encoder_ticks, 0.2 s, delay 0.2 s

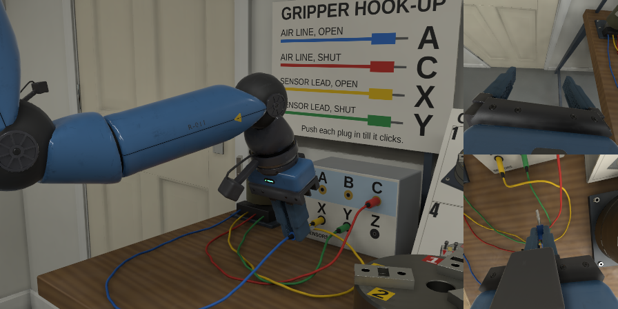R joints 20 8 94 6 -79 -15, 550 -360 939, 39 -4 -92, -8 -100 0, 13. L joints 3 -13 115 8 -55 163, 517 211 987, 73 -8 -68, -18 -98 -8, 94. Torso joints 806. Base. Camera -97 -754 1209, 76 61 -20, 63 -78 -1
2271,2141,3112,2112,1145,1878,13,2081,1903,3354,2143,1418,3898,94,806,0,0,2048

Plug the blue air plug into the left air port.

2172,2257,2999,2076,1150,1976,0,2082,1904,3353,2143,1418,3898,94,806,0,0,2048
